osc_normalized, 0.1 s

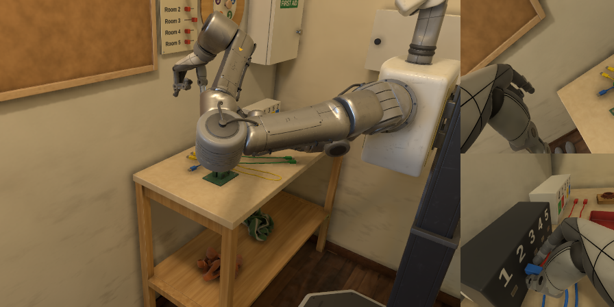R 746 -160 878, 68 6 -73, 10 -99 1, 9, tips 16 32 134, 17 69 136, 6 47 80, -11 43 71. L 597 315 1191, 0 0 -100, -100 0 0, 74, tips 9 10 133, 16 -112 134, 7 -47 80, -11 -44 71. Base. Camera -98 1106 1511, 51 -74 -43, -81 -58 5

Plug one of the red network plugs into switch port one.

[-0.024, 0.007, 0.050, -0.002, 0.002, 0.014, 0.82, 0.000, 0.000, 0.000, 0.000, 0.000, 0.000, 0.000, 0.000, 0.000, 0.000, 0.000, 0.000, 0.000, 0.000, 0.000, 0.000, 0.000, 0.000, -0.27, 0.006, -0.019, 0.000, 0.000, 0.037, 0.006, 0.000, 0.000, 0.000, 0.000, 0.000, 0.000, 0.000, 0.000, 0.000]
